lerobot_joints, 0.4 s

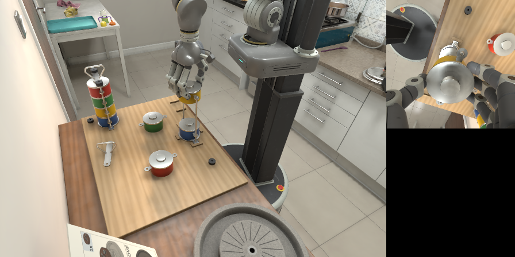R joints -15 10 11 134 -14 43 -14, 391 161 246, 0 0 -100, 85 52 0, 77, tips 0 -52 176, 30 38 178, 0 49 178, -30 38 178. Torso joints 855. Base. Camera 569 918 701, -19 -74 -64, -97 24 1
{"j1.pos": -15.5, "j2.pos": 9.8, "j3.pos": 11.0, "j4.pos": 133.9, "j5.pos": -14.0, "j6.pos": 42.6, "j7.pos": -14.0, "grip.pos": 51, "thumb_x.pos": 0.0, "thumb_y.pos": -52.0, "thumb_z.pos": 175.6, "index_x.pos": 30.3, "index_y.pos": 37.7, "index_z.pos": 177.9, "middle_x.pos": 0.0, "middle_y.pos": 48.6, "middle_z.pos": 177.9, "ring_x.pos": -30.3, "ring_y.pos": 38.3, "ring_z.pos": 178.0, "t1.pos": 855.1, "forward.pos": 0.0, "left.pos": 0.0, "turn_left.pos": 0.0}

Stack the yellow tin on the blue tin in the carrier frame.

{"j1.pos": -15.8, "j2.pos": 11.9, "j3.pos": 10.8, "j4.pos": 134.3, "j5.pos": -14.0, "j6.pos": 39.7, "j7.pos": -12.6, "grip.pos": 41, "thumb_x.pos": 0.0, "thumb_y.pos": -26.8, "thumb_z.pos": 171.8, "index_x.pos": 30.3, "index_y.pos": 23.9, "index_z.pos": 175.0, "middle_x.pos": 0.0, "middle_y.pos": 33.8, "middle_z.pos": 176.0, "ring_x.pos": -30.3, "ring_y.pos": 23.5, "ring_z.pos": 175.0, "t1.pos": 855.1, "forward.pos": 0.0, "left.pos": 0.0, "turn_left.pos": 0.0}
